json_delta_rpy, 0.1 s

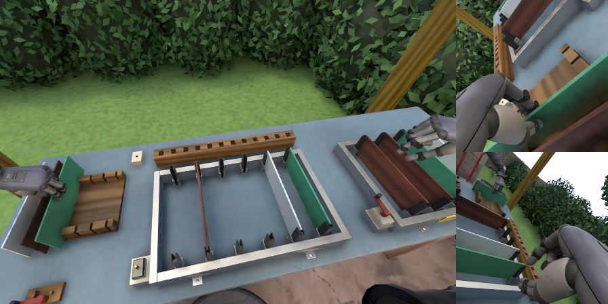R 385 -499 276, 18 47 -87, 32 81 50, 10, tips 15 29 125, 15 65 125, 6 43 74, -10 41 66, -21 39 60. L 496 474 106, 18 -9 -98, -4 99 -10, 0, tips 15 -39 124, 23 -54 126, 7 -54 125, -10 -42 56, -22 -42 51. Base. Camera 127 -10 660, 64 -9 -76, -13 -99 0

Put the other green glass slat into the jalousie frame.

{"left": {"position": {"x": 0.1, "y": -0.4, "z": 8.2}, "thumb": {"thumb_x": 0.0, "thumb_y": -1.1, "thumb_z": -0.6}, "index": {"index_x": 0.3, "index_y": 1.2, "index_z": -0.8}, "middle": {"middle_x": -1.0, "middle_y": 1.2, "middle_z": -0.2}, "ring": {"ring_x": -0.9, "ring_y": -1.7, "ring_z": -0.8}}}
